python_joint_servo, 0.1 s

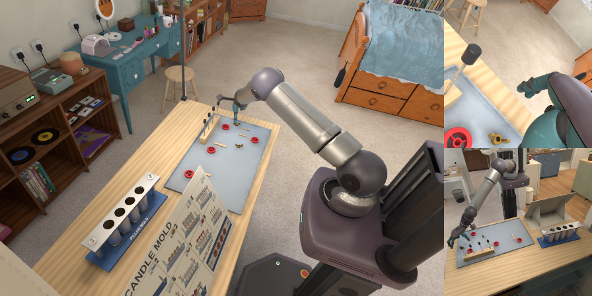R joints 28 76 -30 63 -4 10 50, 532 -532 83, 3 -11 -99, 28 -95 12, 96, tips 15 -11 123, 24 106 124, 6 106 125, -10 40 66, -21 39 59. Torso joints 859. Base. Camera 279 539 891, 20 -69 -70, -93 -35 8
arm.servo_j([0.496, 1.326, -0.528, 1.096, -0.077, 0.173, 0.872])
arm.gripper.move(0.096)
arm.move_thumb(0.015, -0.011, 0.123)
arm.move_index(0.024, 0.106, 0.124)
arm.move_middle(0.006, 0.106, 0.125)
arm.move_ring(-0.010, 0.040, 0.066)
arm.move_little(-0.021, 0.039, 0.059)
torso.move(0.859)
base.move(0.000, 0.000, 0.000)

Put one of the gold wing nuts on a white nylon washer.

arm.servo_j([0.660, 1.280, -0.302, 1.075, -0.164, 0.180, 0.660])
arm.gripper.move(0.074)
arm.move_thumb(0.015, 0.004, 0.124)
arm.move_index(0.024, 0.092, 0.125)
arm.move_middle(0.006, 0.093, 0.125)
